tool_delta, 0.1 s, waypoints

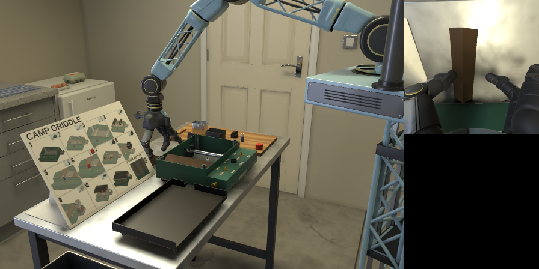R -185 575 1450, 0 100 0, 53 0 85, 62, tips 0 -44 169, 30 123 159, 0 42 171, -30 122 159. Base. Camera 611, 0 33 94, 100 1 0

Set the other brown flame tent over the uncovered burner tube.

R500481489499500499501t500500500i500502498m500500499r500503497 B500500500
